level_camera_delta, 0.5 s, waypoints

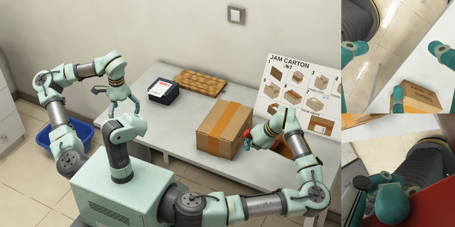R 202 1177 1130, -46 85 25, 17 36 -92, 29, tips 0 0 137, -25 -14 89, 31 -21 68. L -272 1096 1288, -2 100 2, -53 -3 85, 94, tips 0 55 147, 47 -27 147, -48 -28 147. Base. Camera 1380, -5 65 75, 100 7 0

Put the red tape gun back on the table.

R589540451474524485485t500502498i536533433m449523451 L438483473498501497500t500500500i500500500m500500500 B500500500
